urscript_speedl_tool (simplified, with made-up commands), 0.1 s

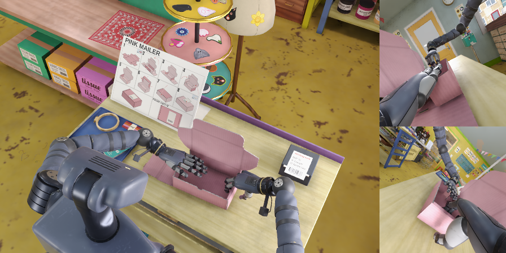R 184 1289 766, -22 95 20, -85 -29 44, 40, tips 15 19 124, 24 74 125, 7 74 125, -10 38 64, -22 39 57. L -8 1328 853, 40 84 -37, -79 52 32, 29, tips 54 -105 74, 27 -143 97, 4 -153 102, -18 -145 98, -40 -123 85. Base. Camera 2190, 1 76 64, 100 -1 0

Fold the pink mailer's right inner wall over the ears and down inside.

right: speedl(in_tool([-0.003, 0.023, -0.061, -0.26, 0.17, -0.09]), a=5)
right: rq_move(150)
right: set_thumb([0.000, 0.000, 0.000])
right: set_index([0.000, 0.000, 0.000])
right: set_middle([0.000, 0.000, 0.000])
right: set_ring([0.001, 0.006, 0.010])
right: set_little([-0.003, -0.003, 0.020])
left: speedl(in_tool([0.000, 0.000, 0.000, 0.00, 0.00, 0.00]), a=5)
left: rq_move(175)
left: set_thumb([0.000, 0.000, 0.000])
left: set_index([0.000, 0.000, 0.000])
left: set_middle([0.000, 0.000, 0.000])
left: set_ring([0.000, 0.000, 0.000])
left: set_little([-0.001, 0.017, 0.026])
set_base([0.000, 0.000, 0.01])
